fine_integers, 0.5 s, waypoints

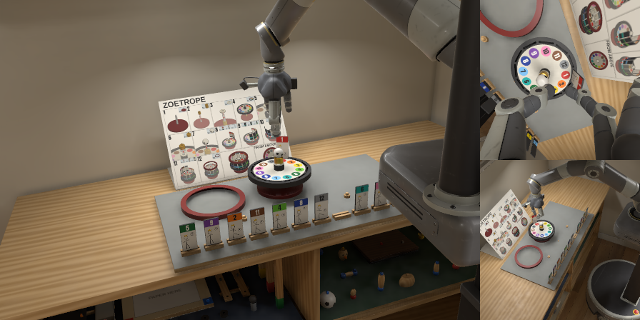R 687 234 963, 5 -1 -100, 94 -33 5, 17, tips 0 -21 176, 30 122 159, 0 19 178, -30 124 157. Base. Camera -548 529 1414, 91 -13 -40, -17 -98 -7
68716,23430,96267,25249,18001,536,1684,0,-2104,17557,3034,12232,15919,0,1910,17837,-3034,12413,15708,0,0,0

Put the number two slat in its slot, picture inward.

53388,33109,96242,22774,20697,866,1702,0,-2073,17549,3034,12545,15618,0,1917,17831,-3034,12434,15685,1,0,2
